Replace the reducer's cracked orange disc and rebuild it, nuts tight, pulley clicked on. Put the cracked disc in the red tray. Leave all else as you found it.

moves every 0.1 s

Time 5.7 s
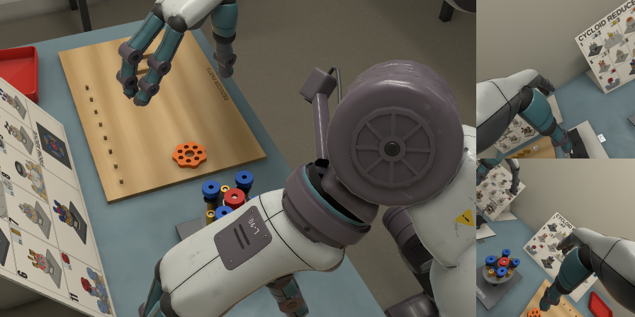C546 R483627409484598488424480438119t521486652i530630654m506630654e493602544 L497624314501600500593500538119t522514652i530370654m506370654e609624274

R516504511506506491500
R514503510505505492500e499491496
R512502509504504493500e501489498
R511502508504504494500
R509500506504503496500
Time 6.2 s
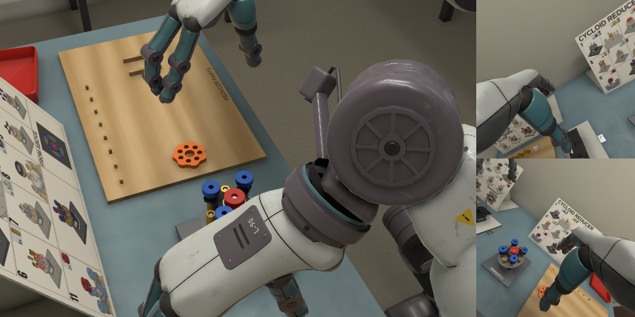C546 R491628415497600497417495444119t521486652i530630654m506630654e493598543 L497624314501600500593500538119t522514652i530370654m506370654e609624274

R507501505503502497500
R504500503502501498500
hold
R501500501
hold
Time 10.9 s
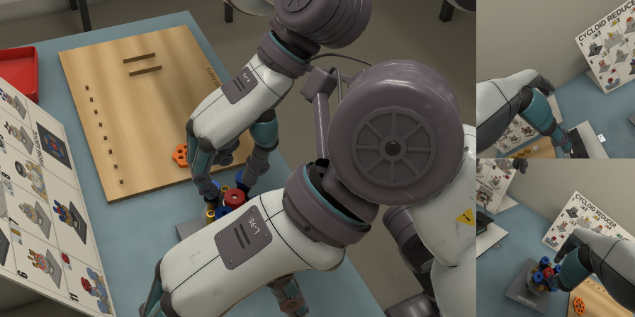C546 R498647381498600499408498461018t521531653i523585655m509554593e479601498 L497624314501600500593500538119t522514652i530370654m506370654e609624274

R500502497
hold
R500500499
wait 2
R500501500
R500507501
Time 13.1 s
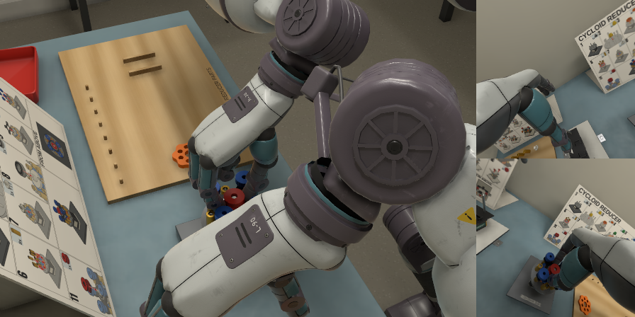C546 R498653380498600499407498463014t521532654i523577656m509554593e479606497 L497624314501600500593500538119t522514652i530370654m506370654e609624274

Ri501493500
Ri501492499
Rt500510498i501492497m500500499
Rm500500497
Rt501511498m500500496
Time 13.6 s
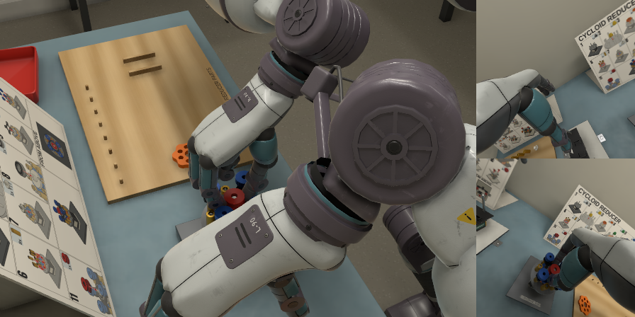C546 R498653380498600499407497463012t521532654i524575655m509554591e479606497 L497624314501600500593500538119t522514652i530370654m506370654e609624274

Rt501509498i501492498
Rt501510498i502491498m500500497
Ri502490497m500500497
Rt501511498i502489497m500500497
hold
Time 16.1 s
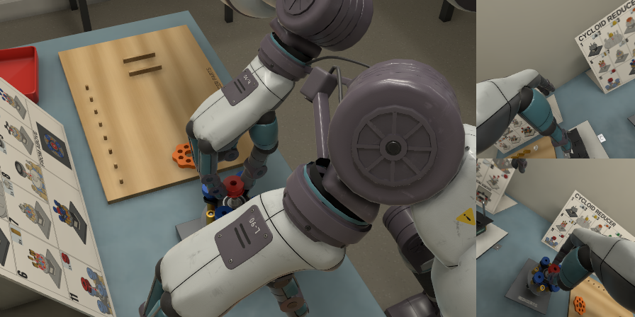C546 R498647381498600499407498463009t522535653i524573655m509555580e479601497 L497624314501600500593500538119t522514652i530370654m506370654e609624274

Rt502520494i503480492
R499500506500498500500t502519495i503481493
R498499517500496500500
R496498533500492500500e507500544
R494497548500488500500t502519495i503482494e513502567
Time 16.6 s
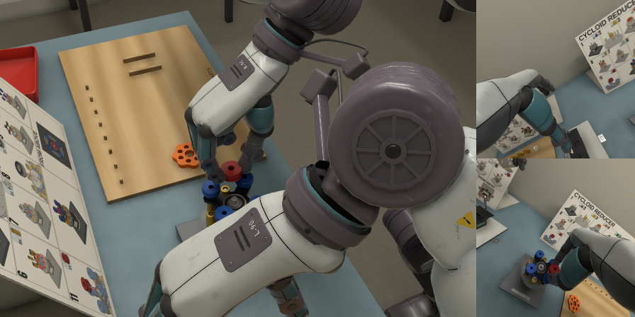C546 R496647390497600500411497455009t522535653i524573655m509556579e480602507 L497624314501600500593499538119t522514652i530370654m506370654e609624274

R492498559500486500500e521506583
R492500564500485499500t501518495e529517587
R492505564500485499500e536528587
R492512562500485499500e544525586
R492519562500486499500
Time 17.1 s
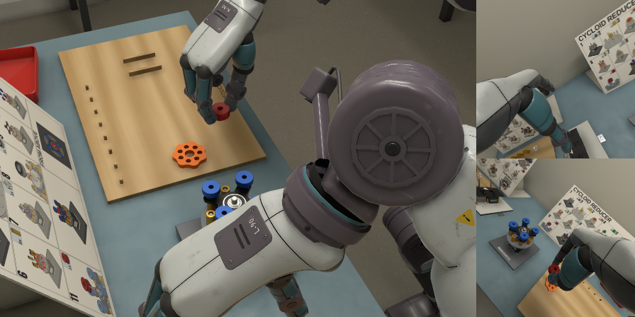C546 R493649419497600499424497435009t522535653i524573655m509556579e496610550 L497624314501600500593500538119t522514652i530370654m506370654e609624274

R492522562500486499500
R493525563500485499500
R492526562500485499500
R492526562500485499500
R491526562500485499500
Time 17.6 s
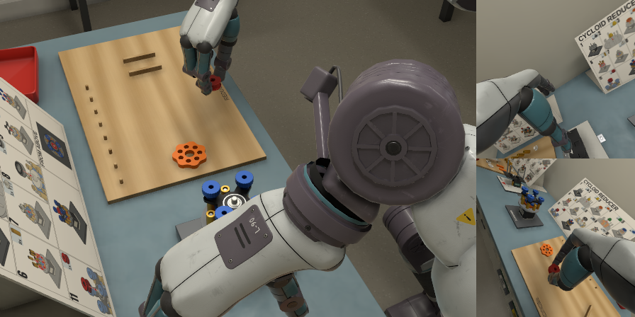C546 R488662454498600499447498415009t522535653i524573655m509556579e529614585 L497624314501600500593500538119t522514652i530370654m506370654e609624274

R492527557499487499500
R495531542499491499500
R497532525500494499500
R498525510
R499516502
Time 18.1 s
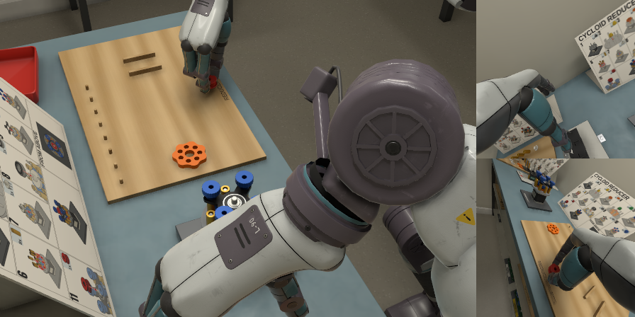C546 R486676470499600498458498409009t522535653i524573655m509556579e547612596 L497624314501600500593500538119t522514652i530370654m506370654e609624274

R500511500
R500507500t501511498i502489497
Rt500502500i500498500
R500506500t500499500i500501500
hold
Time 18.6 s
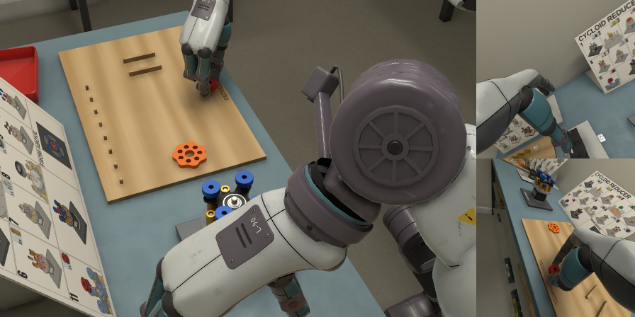C546 R486677470499600498458498409011t522533653i524574655m509556579e547612596 L497624314501600500593500538119t522514652i530370654m506370654e609624274

Rt500499500i500501500
Rt500499500i500502500
Rt500496500i499505500
Rt500492500i498513499m500501504
Rt500490500i498515499m500498508
Rt500489501i498515500m500496508
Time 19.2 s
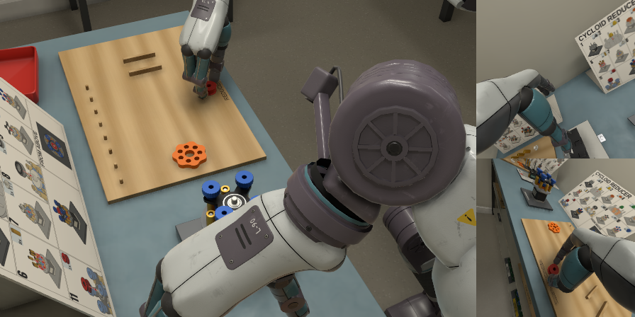C546 R486678469499600498458498409018t522532652i523584654m509556583e546612596 L497624314501600500593500538119t522514652i530370654m506370654e609624274

Rt500489501i499509500m500499507
Rt500497502i500501501m500500507
Rt500499501i500498500
Rt500500501i500497500
Ri501495500
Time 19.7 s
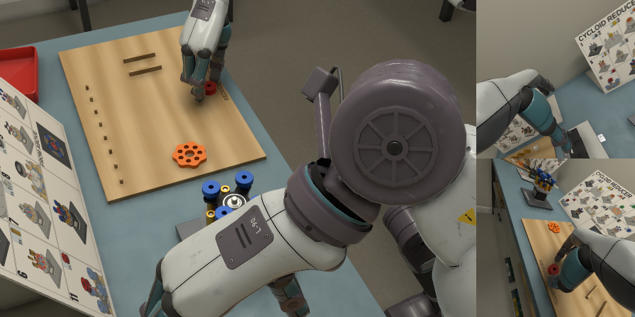C546 R486678470499600499458498409020t522532652i522590654m509554593e546612596 L497624314501600500593500538119t522514652i530370654m506370654e609624274

Rt500497500i500499500
Rt500504499i501494499m500500498
Rt501512498i502488498m500499496
Rt501516497i502484497
Rt501516497m500500496
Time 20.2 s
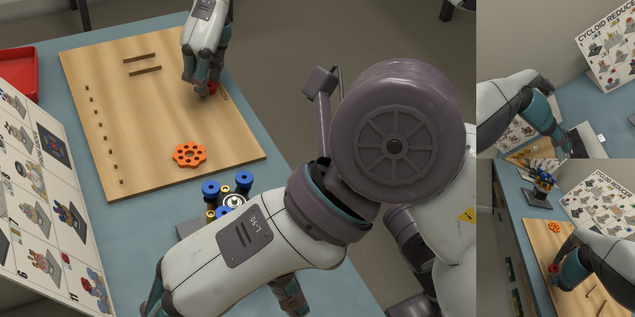C546 R486678470499600499458499409009t522537652i524579653m509553589e546612596 L497624314501600500593500538119t522514652i530370654m506370654e609624274

Rt500493502i499507502m500501503
Rt499491502i498509502m500500503
Rt499490502i498509502m500500503
Rt500490502i499508502m500501502
Rt499491502i499507501
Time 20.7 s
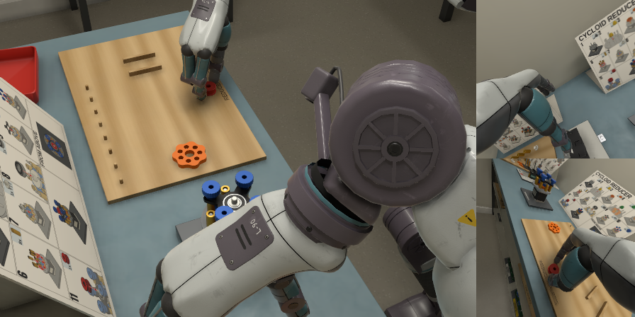C546 R486677469499600498458498409017t522533653i522586655m509554592e546612596 L497624314501600500593500538119t522514652i530370654m506370654e609624274

R500504501t499491502
R500498501t499491501
R500489501
R500477501t500497500i500497500
R500471500t501504499i501496499
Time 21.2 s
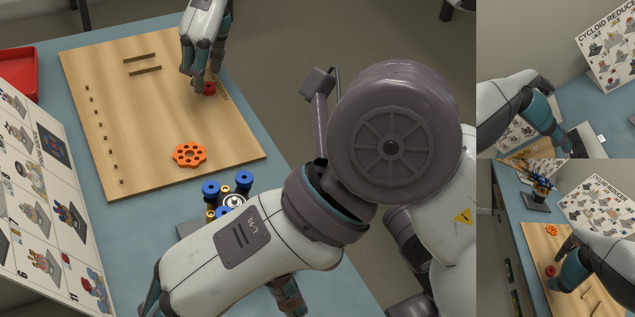C546 R486671470499600498458498409027t521525654i522589655m509554593e547612596 L497624314501600500593499538119t522514652i530370654m506370654e609624274

R500474500t501505499i501496499
R500483500
Rt500502500i500499500
R500498499
Rt500501500
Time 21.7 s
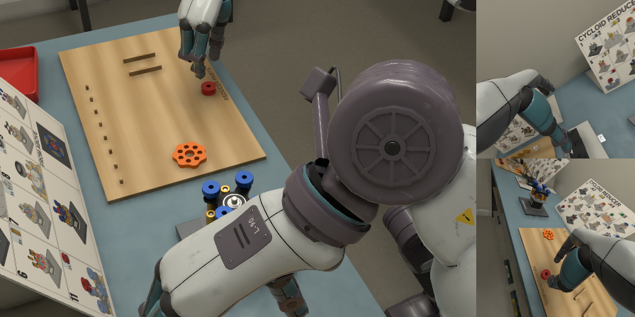C546 R486665470499600498458498409020t521530653i523586655m509554593e547611596 L497624314501600500593499538119t522514652i530370654m506370654e609624274

hold
Ri500501500
Rt500492502i501508502m499500508
Rt499477503i503523503m498507532
Rt500469501i507532501m497537554
Rt501470498i509533497m500563550
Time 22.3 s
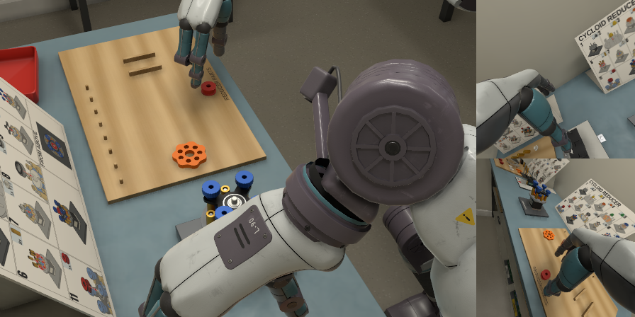C546 R486665470499600498458498409070t521504656i528615657m506574640e547611596 L497624314501600500593500538119t522514652i530370654m506370654e609624274

Rt501477496i508521496m502566526
hold
Rm502518499
hold
hold
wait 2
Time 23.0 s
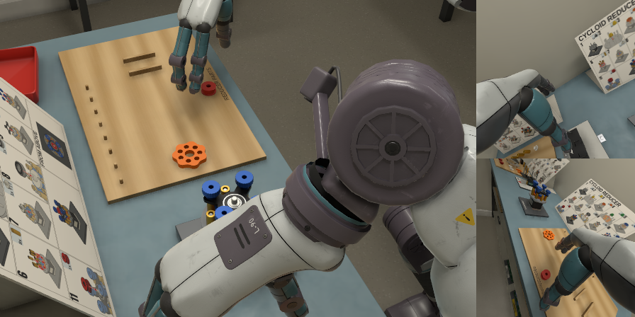C546 R486665470499600498458498409119t522486652i534628654m509630654e547611596 L497624314501600500593500538119t522514652i530370654m506370654e609624274

R500499497t499506501i500498500m500498500
R501498494500501500500t499509501i500495500m500495500
R502496490t500511501i500493500m500491500
R502495487500502500500t500511500i500494498m500490500
R503494483500502500500t500511500i500495498m500489500
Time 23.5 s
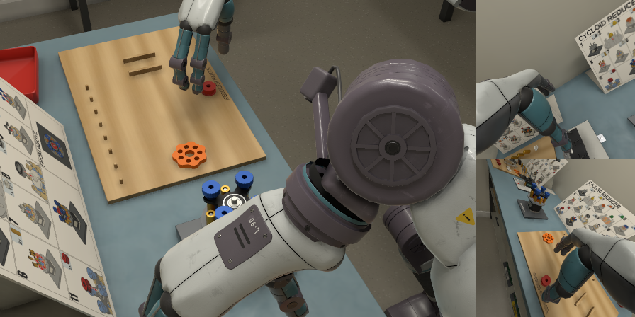C546 R487663465499600498456498410097t522501653i533617655m509620654e544612594 L497624314501600500593500538119t522514652i530370654m506370654e609624274

R504494480501502500500t500511500i500495499m500489500
R504492477501503500500t500511500i500493500m500489500e478501488 Le500501500
R504491475500504500500t500511500i500490500m500489500
R505490473500503500500t500511500i500489500m500489500
R506491472500503500500t500510500i500489500m500489500
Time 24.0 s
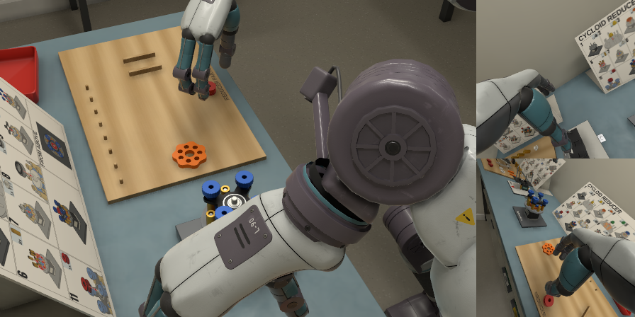C546 R489659452499600499451499413065t521517653i533604654m509602654e532613588 L497624314501600500593499538119t522514652i530370654m506370654e609624274

R505490472500504500500t500509500i500489500m500490500
R505490472500504500500t500508500i500489500m500490500
R505490472500503500500t500508500i500489500m500489500e472498478
R506490472500503500500t500508500i500489500m500489500e472496476
R506490472501503500500t500507500i500495500m500495500
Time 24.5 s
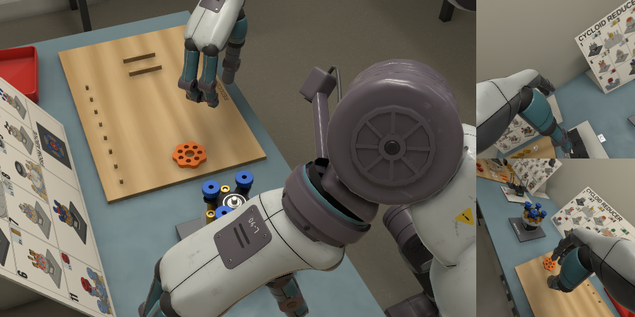C546 R492654438500600499445499416035t521530653i533587655m509585654e517613576 L497624314501600500593499538119t522514652i530370654m506370654e609624274

R506491472501504500500t500502500i500495500m500496500
R505490472500504501500t500499500i501500500m500500501
R505490472500503501500t500503499i500497499m500497499
R505490472500503500500t500501500i500499500m500499500
R505491472500503500500t500502499m500498499e476493467
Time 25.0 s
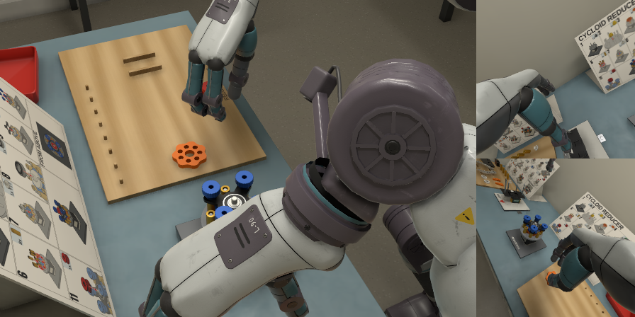C546 R495649423500600500440500420030t521533653i534584654m509583654e502612560 L497624314501600500593499538119t522514652i530370654m506370654e609624274

R505492472500504500500t501508499i500497500m500496499
R506493472500504500500t500500501i500499500m500500501
R506494471500504500500t500501500i500499500m500499500
R506496471500503500500t499496501m500502501
R505499471500503500500e483493464
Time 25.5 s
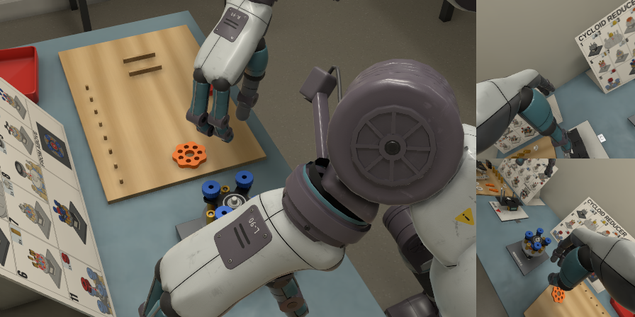C546 R498646408500600500435500424027t522534653i534582654m509581654e491610542 L497624314501600500593499538119t522514652i530370654m506370654e609625274

R505500471500504500500e484493463
R506501471500504500500
R506502472500503500500
R504502476500503501500
R504502479500503501500
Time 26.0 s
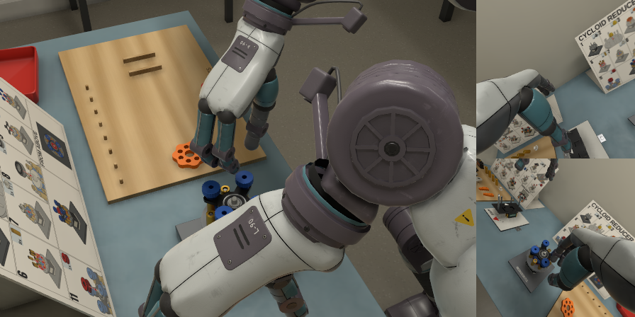C546 R501646394500600501430501429028t521533653i534582654m509582655e484608524 L497624314501600500593499538119t522514652i530370654m506370654e609624274

R504501483500502500500
R503501486500502500500
R502501490
R501501493
hold
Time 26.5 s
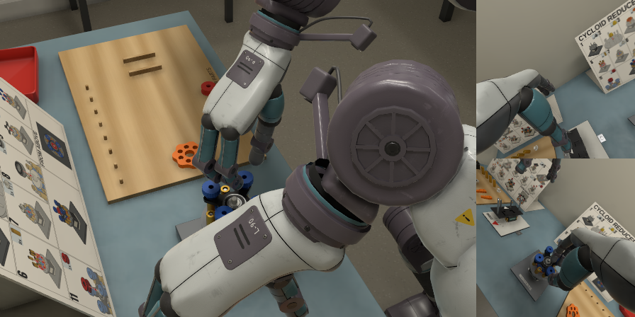C546 R502647389500600501428501430028t521533653i534582654m509582655e481608515 L497624314501600500593499538119t522514652i530370654m506370654e609624274

R500500499
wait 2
R501508499e500500499
R501515499500501499500
R501516500
R500511501
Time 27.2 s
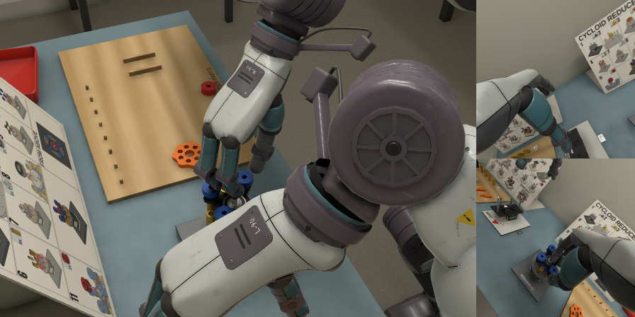C546 R502650388500600500428500431027t521533653i534582654m509579653e481609514 L497624314501600500593500538119t522514652i530370654m506370654e609625274

R500510501t500505500i500497500m500499501
R499509500501500499500t500506500i500496500m500498502
Rt500506500i500496500
Rt500501500i500496500m500499502
R499507501i500496500m500498501
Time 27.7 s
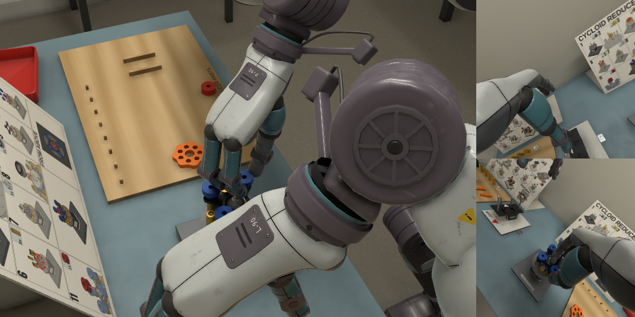C546 R502651388499600500428499431019t521536654i534577654m509574653e481610514 L497624314501600500593500538119t522514652i530370654m506370654e609625274

Ri500496500m500502501
Ri500496500
Ri500495500
Ri500495500
Ri500497500
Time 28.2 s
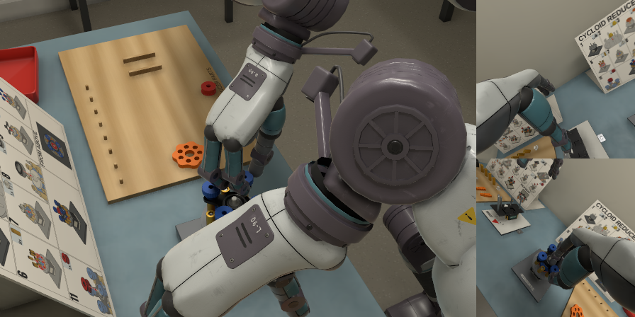C546 R502651388499600500428499431016t521536654i534571655m509574653e481610515 L497624314501600500593500538119t522514652i530370654m506370654e609625274

Rt501512497i499497499m500499500
Rt502521494i498494497m500495498
Rt503527492i498490496m499492497
Ri498490496
Rm499491497
hold
Rt503524492
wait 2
R498506501501486498500
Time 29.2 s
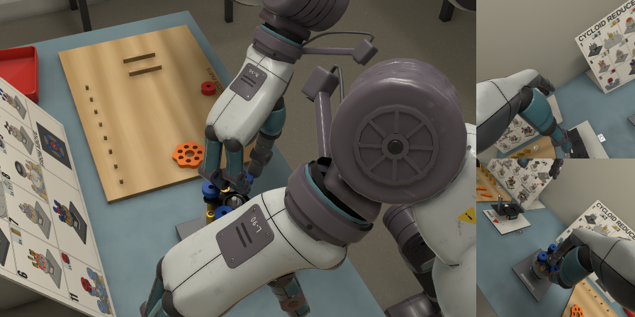C546 R502651388499600500428499431013t521538653i533570654m509573653e481610515 L497624314501600500593500538119t522514652i530370654m506370654e609625274

R498506501501470498500
R498506501500463498500e508509526
R498505500500462498500t498524492i498488495m500494497e506508522
R499505500500462498500e505508514
R499505499500462498500t493523492i498486495m500495498
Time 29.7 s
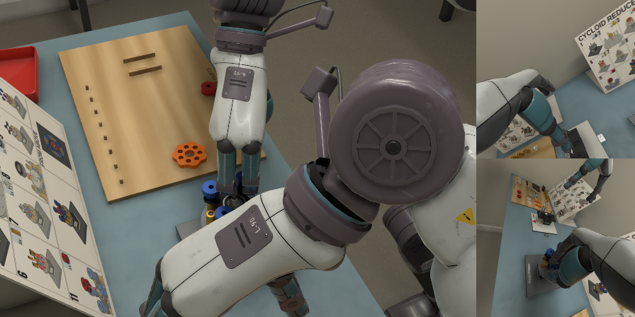C546 R502652388500600501486501401012t528539653i534573655m508570652e484613525 L497624314501600500593500538119t522514652i530370654m506370654e609625274

R499504500499462499500
R499504500499464499500t494517495i498490497m500496499
R498504499500477499500t502506499i499498499m500497499
Rt505499500i500502500m500498499
Ri500502500m500499499
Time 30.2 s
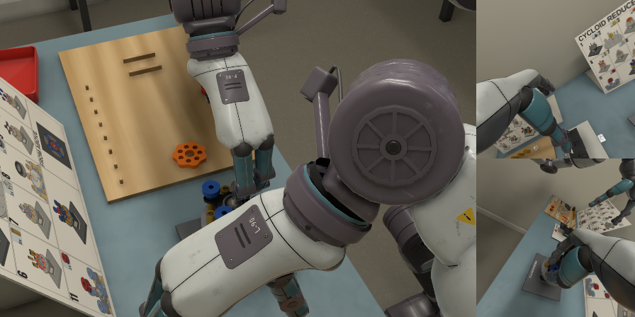C546 R502652388500600501527501404015t526538654i535574655m508572652e484618523 L497624314501600500593500538119t522514652i530370654m506370654e609624274

Rt503500499i500502500m500500499
Rt501500500m500501500
Rt501498500i499503500m500504500
Rt498494500i500509500m500510501
Rt496494500i499509500m501513503
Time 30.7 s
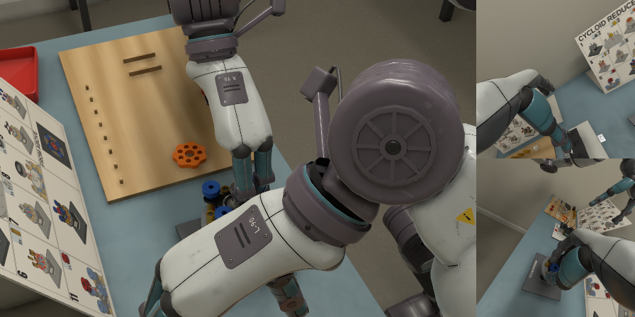C546 R502653388500600501527501404021t528535653i534578655m508574651e484618523 L497624314501600500593500538119t522514652i530370654m506370654e609624274

Rt495497500i500506500m501514504
Rt496500500m501514504
Ri500502500m501514504
R499501498499499499500m501514504
R500499497493499497500t499501500m501514505
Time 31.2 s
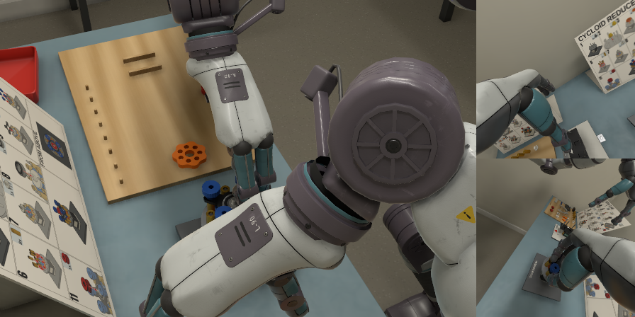C546 R502652389501600499527499404031t522532653i534583654m509583653e484618523 L497624314501600500593500538119t522514652i530370654m506370654e609624274

R499498497486500496500i500501501m500514505e508516521
R498498500482501495500
R498496500482501495500m500503501
R492496493488504497500i500504501m500495499
R488499484495507499500m500490498
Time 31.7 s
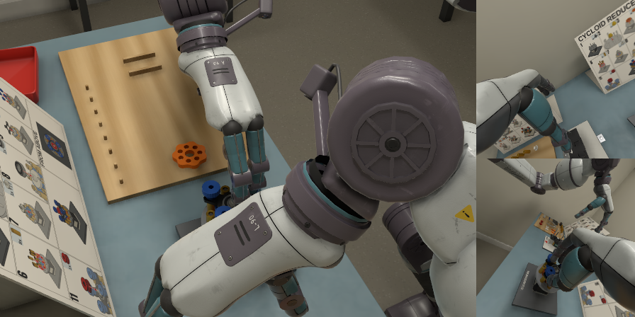C546 R500650386507596474523473406036t522530654i533582655m509591657e488627534 L497624315501600499593500538119t522514652i530370654m506370654e609625274

R492500477499509500500m500491497e494495486
R501501475500510500500t500504499m500494498e493493484
R511501481500510500500t501505499i500499500e494493488
R519501490500510500500t502505499
R521501503500510500500t503502500
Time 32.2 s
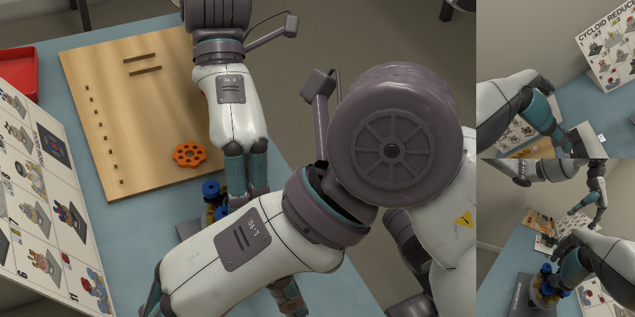C546 R503650377503596474507474404026t518537652i533583655m509583654e486624528 L497624314501600500593499538119t522514652i530370654m506370654e609625274

R518501513499509500500m500501501
R508500521499509500500t504497501
R497500523500510500500t503494501
R484501519500510500500t501492502
R476501511500510500500t497491502
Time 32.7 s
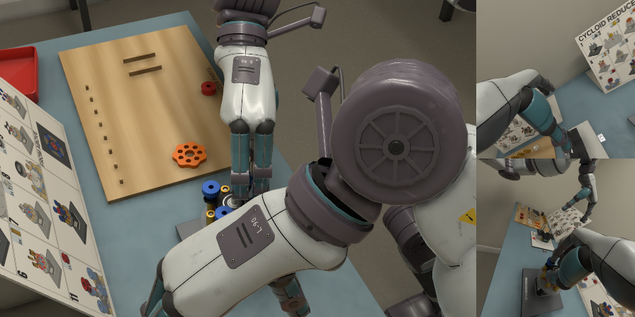C546 R505650385499596473492473404025t529538652i533583655m509584655e489624537 L497624314501600500593500538119t522514652i530370654m506370654e609625274

R474501498501509500500t492492502e499497499
R476502487501509501500t489497500e494497487
R487502478500509501500t490504499
R500500476500510501500t495507499
R512500483500510501500t499506499
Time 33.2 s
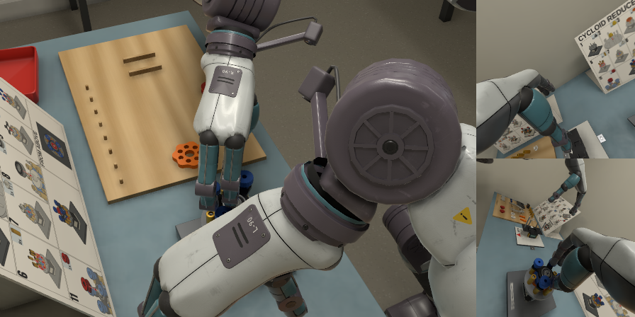C546 R497650380494596474474474407029t515529654i532573652m509582654e487624531 L496624314501600500593499538119t522514652i530370654m506370654e609625274

R520501489500510501500t502506499i502513503
R522501501500510501500t506504500i501506501
R519501512500510500500t508499501i500501500
R508501521500510500500t507494502e504498513
R497501524500509500500t504491502
